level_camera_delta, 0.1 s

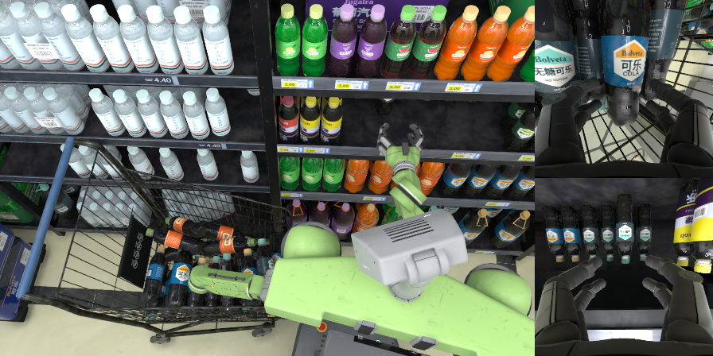R 332 1187 773, 8 25 97, -100 1 8, 60, tips 19 -38 146, 18 38 146, -18 37 146, -18 -37 146. L -174 1750 450, 53 84 9, 84 -54 7, 70, tips 19 43 146, 18 -42 146, -18 -43 146, -18 43 147. Base. Camera 2432, -5 88 47, 100 5 0

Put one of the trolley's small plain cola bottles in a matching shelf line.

R499500500500500500499t500500500i500500500m500500500r500501500 L509516502500500501501t500500500i500500500m500500500r500499499 B500500500
